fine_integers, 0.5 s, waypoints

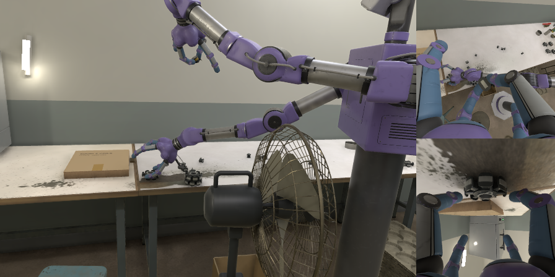R 951 -271 839, 83 3 -56, 37 72 59, 143, tips 0 -81 179, 82 0 179, 0 82 179, -82 0 179. L 697 -171 1350, -9 -70 -71, -52 -57 63, 12, tips 0 16 177, 116 0 177, 1 -16 177, -116 0 177. Camera 418 1075 1342, 16 -96 -25, -98 -18 5
95129,-27106,83918,8120,20517,4649,14305,0,-8102,17926,8201,-23,17919,-24,8163,17894,-8227,11,17902,69663,-17081,135009,22607,-6871,1695,1198,0,1561,17696,11564,0,17669,97,-1598,17677,-11565,0,17669

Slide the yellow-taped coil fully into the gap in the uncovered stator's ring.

95088,-27168,82154,8025,20329,4713,11885,0,-7059,17926,7535,4,17916,-23,6688,17893,-6766,11,17901,69643,-17076,135031,22601,-6893,1669,52,-100,-1015,15907,11575,0,17661,-103,1802,15176,-11576,0,17660
